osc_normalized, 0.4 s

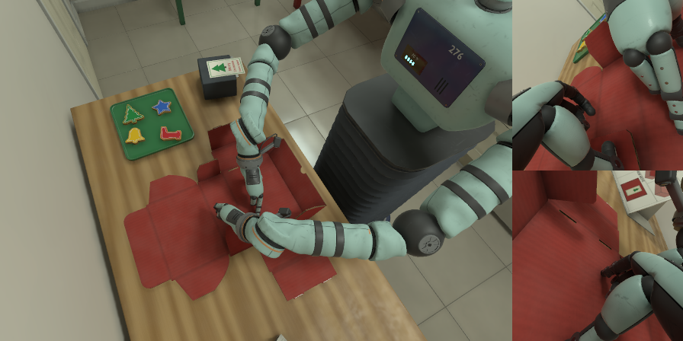R 503 4 10, 0 -1 -100, 34 94 -1, 62, tips 13 -11 102, 13 91 103, 5 36 62. L 596 44 23, 6 -12 -99, -46 87 -14, 25, tips 14 -13 90, 13 -66 91, 5 -36 62. Base. Camera 680 285 759, -25 -41 -87, -89 44 5

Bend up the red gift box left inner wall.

[-0.001, -0.002, 0.001, 0.000, 0.000, 0.000, -0.18, 0.000, 0.000, 0.000, -0.005, -0.006, 0.000, 0.000, 0.000, 0.000, -0.031, 0.179, 0.311, 0.004, -0.004, -0.027, 0.38, -0.010, -0.001, 0.002, 0.000, 0.000, 0.000, 0.000, 0.000, 0.000, 0.000, 0.000, 0.000]
